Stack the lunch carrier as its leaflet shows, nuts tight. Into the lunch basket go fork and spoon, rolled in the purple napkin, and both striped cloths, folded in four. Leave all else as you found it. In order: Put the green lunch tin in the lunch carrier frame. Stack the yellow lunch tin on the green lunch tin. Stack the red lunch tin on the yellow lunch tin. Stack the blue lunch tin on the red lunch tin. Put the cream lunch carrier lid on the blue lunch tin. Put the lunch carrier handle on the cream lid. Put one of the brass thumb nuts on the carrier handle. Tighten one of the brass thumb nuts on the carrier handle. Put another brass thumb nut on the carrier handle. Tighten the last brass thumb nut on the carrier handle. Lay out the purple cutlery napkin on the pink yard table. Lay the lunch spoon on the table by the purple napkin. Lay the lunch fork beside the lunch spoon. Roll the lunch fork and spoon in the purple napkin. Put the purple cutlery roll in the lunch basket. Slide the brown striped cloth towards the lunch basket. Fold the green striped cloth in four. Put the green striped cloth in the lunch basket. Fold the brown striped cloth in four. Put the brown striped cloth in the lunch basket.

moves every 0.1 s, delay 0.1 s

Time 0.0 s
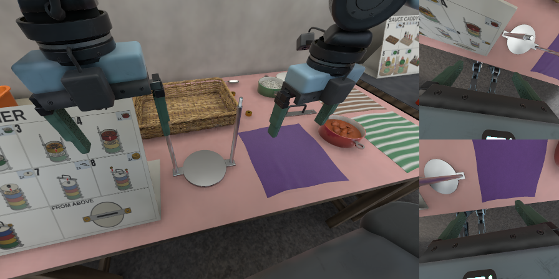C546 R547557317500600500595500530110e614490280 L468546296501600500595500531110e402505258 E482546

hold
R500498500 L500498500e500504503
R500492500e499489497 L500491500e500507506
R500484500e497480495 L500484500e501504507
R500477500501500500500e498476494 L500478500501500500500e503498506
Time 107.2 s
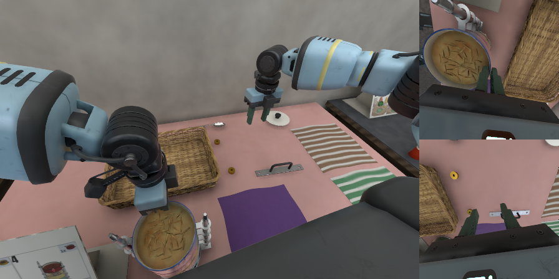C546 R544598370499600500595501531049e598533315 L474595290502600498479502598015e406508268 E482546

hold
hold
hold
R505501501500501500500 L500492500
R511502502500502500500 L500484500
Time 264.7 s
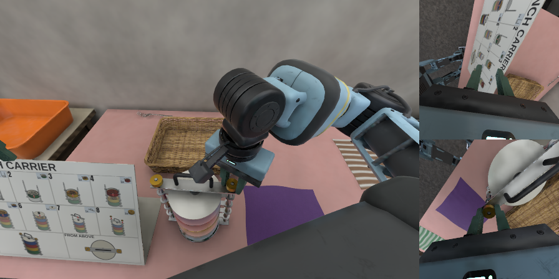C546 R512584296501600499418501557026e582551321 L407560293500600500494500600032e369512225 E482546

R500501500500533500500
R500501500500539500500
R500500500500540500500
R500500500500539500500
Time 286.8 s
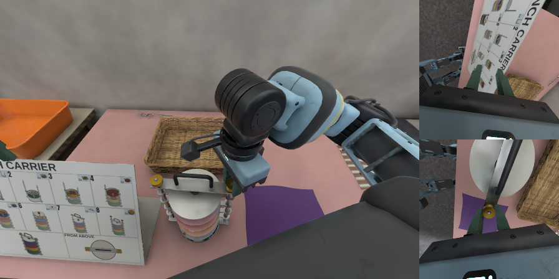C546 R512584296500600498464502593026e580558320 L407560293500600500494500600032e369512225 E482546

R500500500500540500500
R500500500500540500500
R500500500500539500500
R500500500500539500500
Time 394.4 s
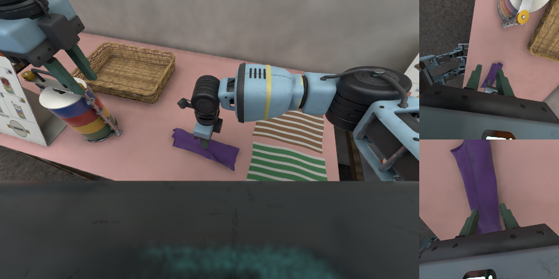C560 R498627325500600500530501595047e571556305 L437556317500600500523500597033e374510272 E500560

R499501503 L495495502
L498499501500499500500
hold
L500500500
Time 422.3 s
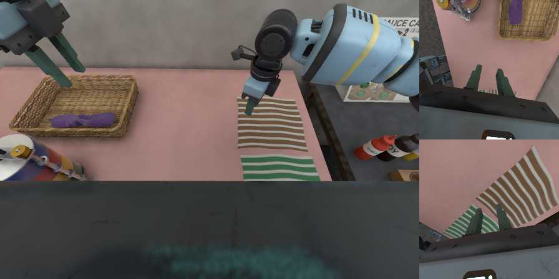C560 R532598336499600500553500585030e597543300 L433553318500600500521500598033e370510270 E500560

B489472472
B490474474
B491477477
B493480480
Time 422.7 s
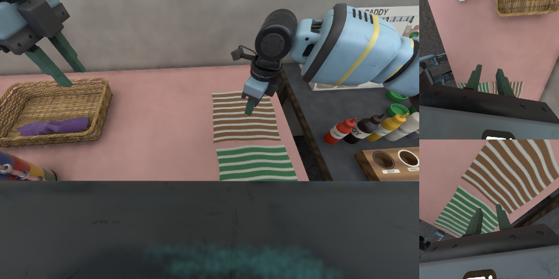C560 R532598336499600500553500585030e598543300 L433553318500600500521500598033e371510270 E500560

B494483483
B495487486
B496490490
B498494494
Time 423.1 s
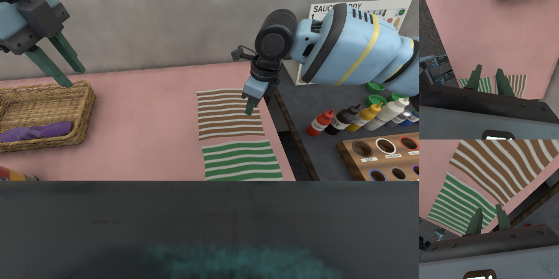C560 R532598336499600500553500585030e599543299 L433553318500600500521500598033e372510271 E500560

B499497497
hold
hold
hold
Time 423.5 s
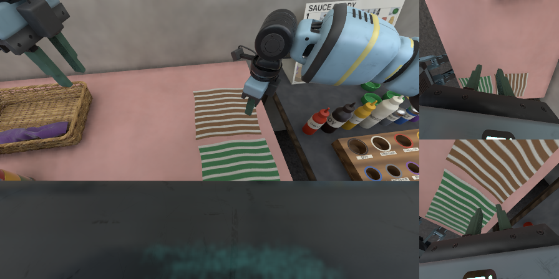C560 R533598336500600500553500585030e601543298 L434554318500600500521500598033e373510271 E500560

hold
R501501503500498500500 L505505504500499500500
R502502506500496500500 L510511509500498500500
R504504509500495500500 L516518514500497500500
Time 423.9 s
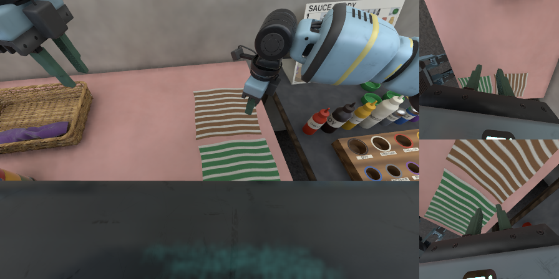C560 R533598336500600500551500586030e600543298 L435555320500600500520500598033e373510272 E500560

R506505511500493500503 L520522517500496500503
R506506512500492500500 L523524520500496500500
R506506513500492500504 L525526521500496500500
R506506514500491500500 L525527522501495500500
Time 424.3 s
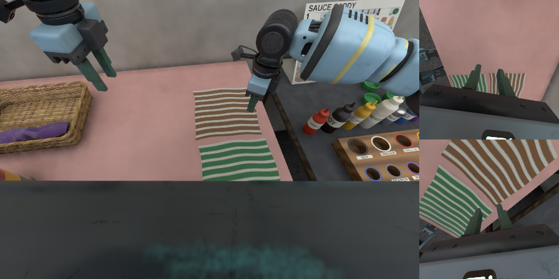C560 R535601341500600500542500591035e600544299 L444565327500600499514501599036e380512280 E500560

R506505514500491500500 L524527522501495500500e524504523
R506505513500491500500 L524527521500495500500
R506505513501491500503 L525527521500495500503
R505506514501491500500 L525527521501496500500
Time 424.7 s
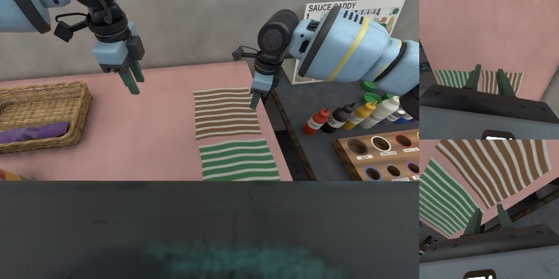C560 R538603347500600499529501596038e599545299 L455577337500600499507501600036e391514290 E500560

R505507515500491500500 L525527522501496500500
R505508515500492500500 L524528521500495500500
R504510515500492500500 L524529520500496500500
R503512516501491500500 L524529519501497500500
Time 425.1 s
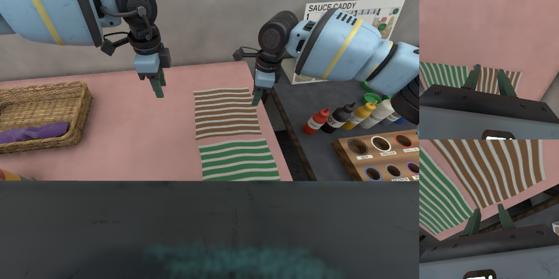C560 R540606354500600500516500599038e596546300 L466589346500600499500501600039e403521299 E500560

R502514517501491500500 L524530518501497500500
R500515517500491500500 L524531518501497500500
R499517517500492500500 L523531518501497500500
R499518517501492500500 L523530518500497499500
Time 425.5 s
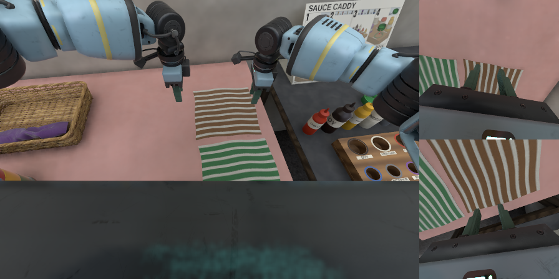C560 R541613361500600499502501600038e591549302 L477603354499600500495500600039e417529305 E500560

R500519515501492500500 L523530518500498499500
R500520512500494500500 L522532516501498500500
R500521509500496500500e486507502 L520533513501498500500
R500519506e490506501 L515531510
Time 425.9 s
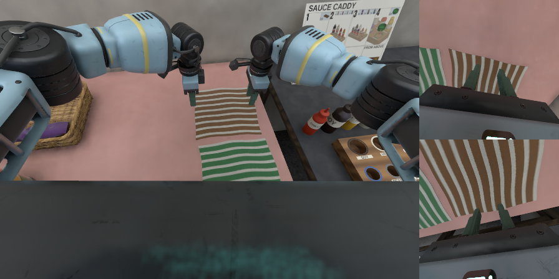C560 R541622367500600499492501600038e584553303 L487617361500600500491500600039e432540308 E500560

R500517503e493507500 L509527506
R499514501 L505522503
R500509501 L503515502
R500505500 L502509500
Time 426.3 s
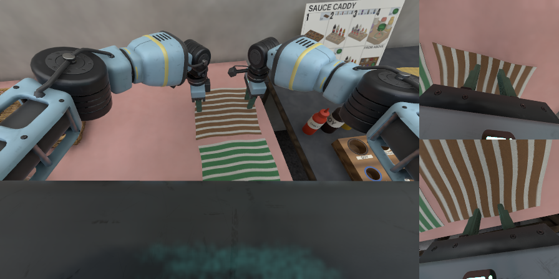C560 R541628368500600500491500600038e580556304 L491628364500600500491500600039e442549307 E500560

hold
hold
hold
R500502500 L499501500
R500504500 L500503500
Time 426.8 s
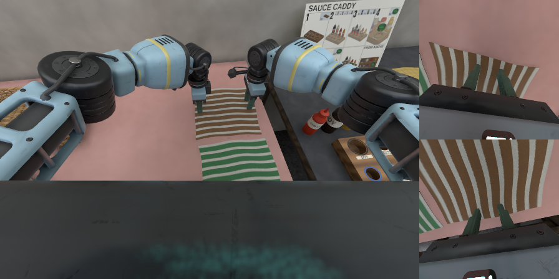C560 R541629368500600500491500600038e580557304 L491629363500600500491500600039e443551307 E500560

R500505499 L500505500
R500506499 L500506500
R500508499 L500507499
R500508499 L500507499
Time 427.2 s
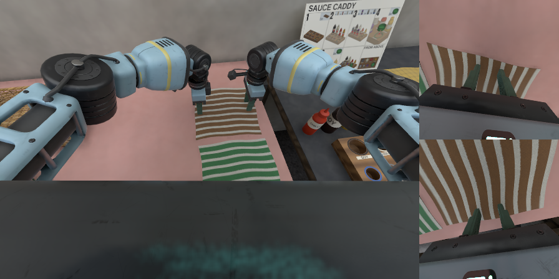C560 R541631368500600500491500600038e579558303 L491631364500600500491500600039e444552307 E500560

R500507499 L500507499
R500507499 L500507500
R500506500 L500505500
R500504500 L500503500
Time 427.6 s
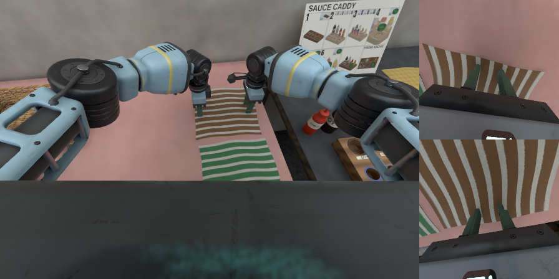C560 R541635368500600500491500600038e579560303 L491634363500600500491500600039e445554306 E500560

hold
hold
hold
L500501500
R500502500 L500502500
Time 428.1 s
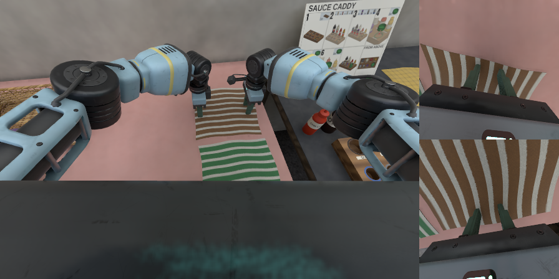C560 R541636367500600500491500600038e578561303 L491635363500600500491500600039e445554306 E500560

R500503500 L500503500
R500504500 L500503500
L500503500
hold
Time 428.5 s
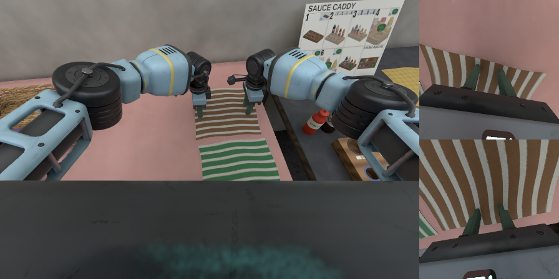C560 R541636368500600500491500600038e578561303 L491636363500600500491500600039e445555306 E500560

R500505500 L500504500
R500504500
R500504500500500500496 L500503500500500500495
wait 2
R501503500
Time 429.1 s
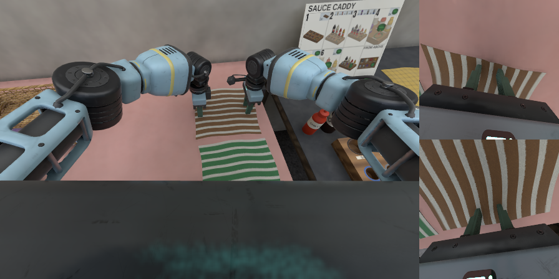C560 R541636368500600500491500600034e578561303 L491636363500600500491500600034e445555306 E500560

R501503500500500500495 L500503500500500500496
hold
hold
hold
R500504500500500500496 L500502500500500500495
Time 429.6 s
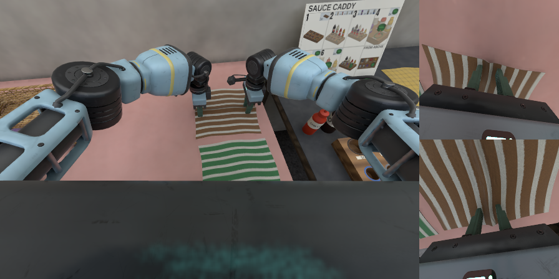C560 R541636368500600500491500600030e578561303 L491636363500600500491500600030e445555306 E500560

hold
L499503501
hold
R500504500500500500495 L500503501500499500496
hold
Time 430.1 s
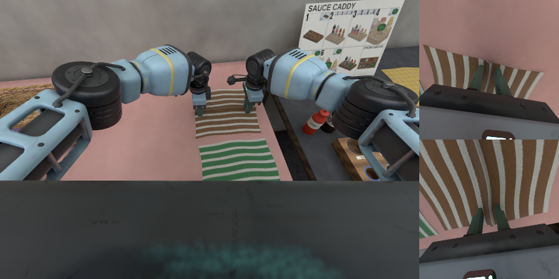C560 R541636368500600500491500600026e578561303 L491636363500600500491500600025e445555306 E500560

L500503500
hold
R500504501499500500495 L500504500499500500495
hold
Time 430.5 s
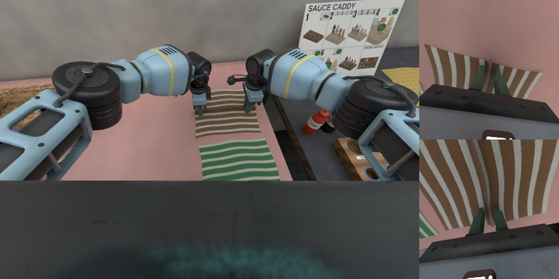C560 R541636368500600500491500600016e578561303 L491636363500600500490500600017e445555306 E500560

L500503500
R501504500
R501504500500500500496 L500503500500501500496
hold
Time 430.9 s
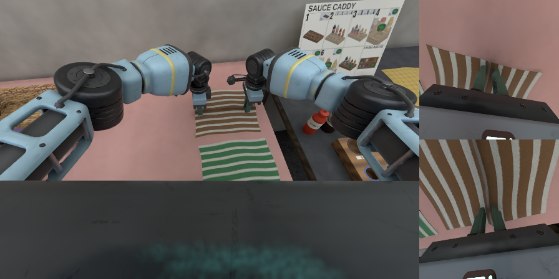C560 R541636368500600500491500600012e577561303 L491636363500600500490500600013e446555306 E500560

L500504500500500500500
hold
R501503500500500500497 L500503500500500500496
R500504500500500500505
hold
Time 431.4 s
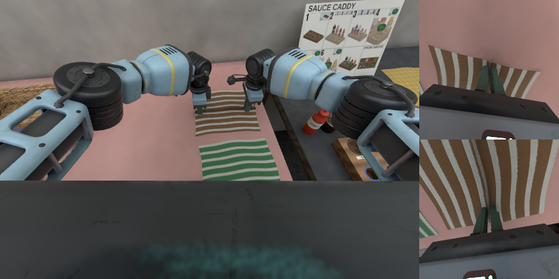C560 R541636368500600500490500600009e578561303 L491636363500600500490500600008e446555306 E500560

hold
R501504500500500500505 L500503500500500500497
hold
L500504500499500500505
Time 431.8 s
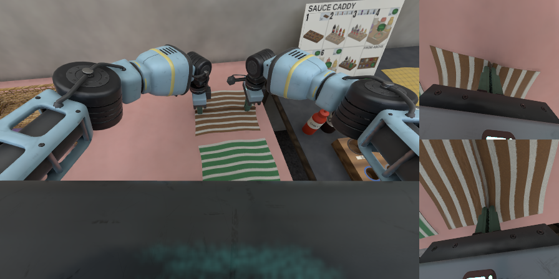C560 R541636368500600500490500600003e578561303 L491636363500600500490500600003e446555306 E500560

hold
R501504500499500500504 L500503500500500500497
L499503500500500500497
R501504500500500500504
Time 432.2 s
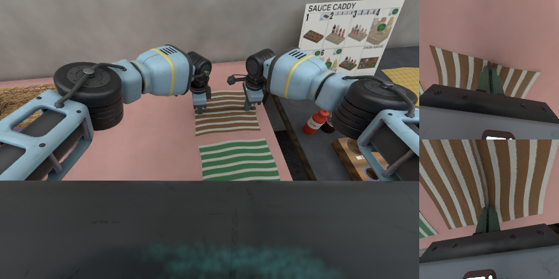C560 R541636368500600500490500600002e578561303 L491636363500600500490500600002e446555306 E500560

hold
L500504500
hold
L500503499500500500504
hold
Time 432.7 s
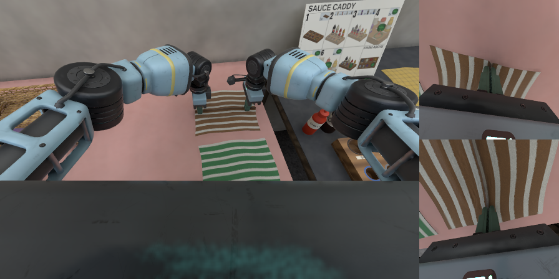C560 R541636368500600500490500600002e578561303 L491636364500600500490500600002e446555306 E500560

R501505500
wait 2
R501500500 L500499500
R501495500 L500494500
R500487500 L500486500
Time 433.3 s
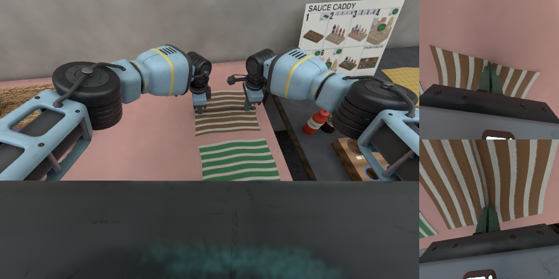C560 R541636368500600500490500600002e578561303 L491635363500600500490500600002e445555306 E500560

R500481500 L500481499
R500479499 L500478499499501500500
R500478499 L500478499
R499477500 L499477500
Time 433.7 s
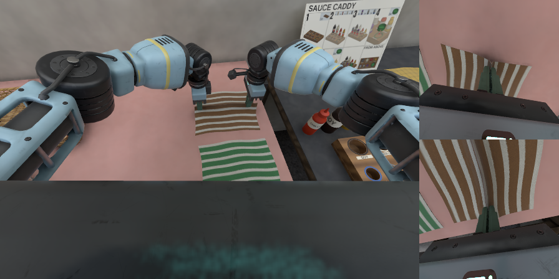C560 R541629368500600500490500600002e581558303 L491628363500600500491500600002e443550307 E500560

R498478500499500500500 L498478500
R496478499 L496478500
R495478498 L494478500
R493478499 L493479499
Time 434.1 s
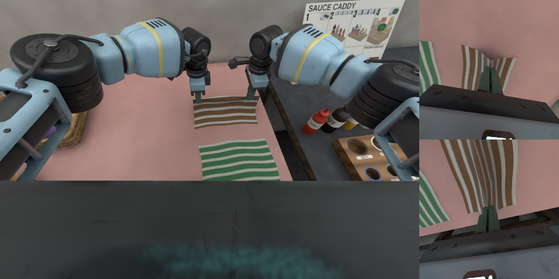C560 R540619367500600500491500600002e582553304 L490618363500600500491500600002e439543308 E500560

R492480499500501500500e498487503 L492480499
R490483499 L490482499
R487485499 L488484500500501500500
R484489499 L484489500
